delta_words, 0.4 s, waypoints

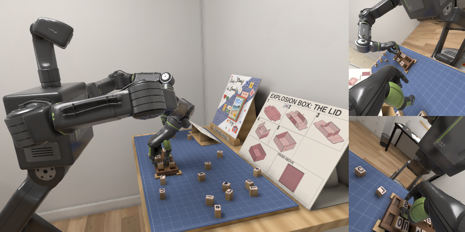R -80 399 835, -1 100 0, -98 -1 -20, 8, tips 15 31 124, 16 63 125, 6 45 63, -10 43 56, -22 42 51. L -71 331 1165, 0 100 0, 10 0 100, 22, tips 15 -21 124, 15 -73 126, 7 -44 74, -10 -41 66, -21 -39 59. Base. Camera 456, -2 26 97, 100 7 0

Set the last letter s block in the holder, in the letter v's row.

R down 5 tipaway 0 close 8t500505499i500494498m500500500r500500500l500500500 L up 1 near 1 open 1t500501500i500499500m500500500r500500499l500500500 B500500500
